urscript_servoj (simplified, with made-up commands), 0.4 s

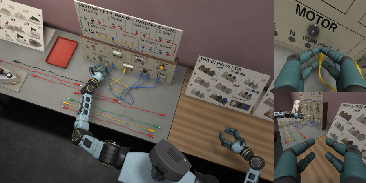R joints -32 42 42 126 116 -66 33, 399 -286 209, 55 79 -29, 82 -57 0, 22, tips 18 -19 131, 19 19 131, -19 19 131, -19 -19 131. L joints 10 47 -1 70 100 -21 59, 628 516 60, 95 -6 -29, 7 -91 40, 3, tips 19 10 131, 19 -10 131, -19 -11 132, -19 11 132. Torso joints 662. Base. Camera -126 70 1682, 38 10 -92, 32 -95 2
right: servoj([-0.5570, 0.7405, 0.7311, 2.2004, 2.0261, -1.1512, 0.5796])
right: rq_move(204)
right: set_thumb([0.018, -0.019, 0.131])
right: set_index([0.019, 0.019, 0.131])
right: set_middle([-0.019, 0.019, 0.131])
right: set_ring([-0.019, -0.019, 0.131])
left: servoj([0.1675, 0.8227, -0.0201, 1.2231, 1.7398, -0.3617, 1.0264])
left: rq_move(249)
left: set_thumb([0.019, 0.010, 0.131])
left: set_index([0.019, -0.010, 0.131])
left: set_middle([-0.019, -0.011, 0.132])
left: set_ring([-0.019, 0.011, 0.132])
set_torso([0.662])
set_base([0.000, 0.000, 0.0000])

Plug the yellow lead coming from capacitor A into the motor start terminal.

right: servoj([-0.5542, 0.7435, 0.7270, 2.1971, 2.0257, -1.1496, 0.5795])
right: rq_move(203)
right: set_middle([-0.019, 0.020, 0.131])
right: set_ring([-0.019, -0.020, 0.131])
left: servoj([0.2004, 0.8256, -0.0395, 1.2048, 1.7259, -0.3661, 1.0426])
left: rq_move(250)
left: set_index([0.019, -0.009, 0.131])
left: set_middle([-0.019, 0.011, 0.120])
left: set_ring([-0.019, -0.013, 0.120])
set_base([0.000, 0.000, -0.0002])
